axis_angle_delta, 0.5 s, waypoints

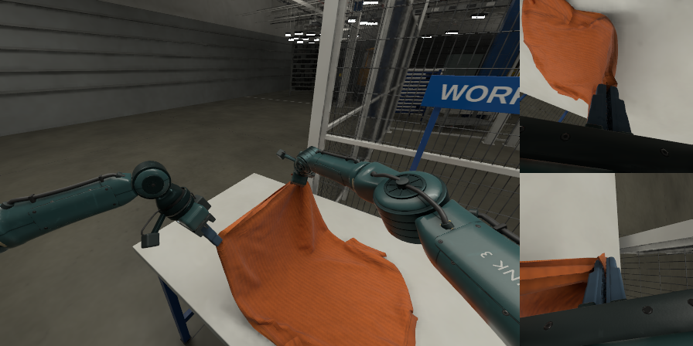R 802 -141 1074, 75 1 -66, 63 -29 72, 3. L 476 109 1075, 13 -46 -88, 67 69 -26, 3. Base. Head 0 28. Camera 120 0 1446, 88 0 -47, 0 -100 0

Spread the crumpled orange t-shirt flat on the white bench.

right position: 0.0 -0.1 -5.6; rotation: -0.97 -0.18 -0.16 0.1; gripper: 0.1
left position: 0.0 0.0 -5.5; rotation: -0.86 0.44 0.26 0.1; gripper: 0.0
base: 0.0 0.0 0.0
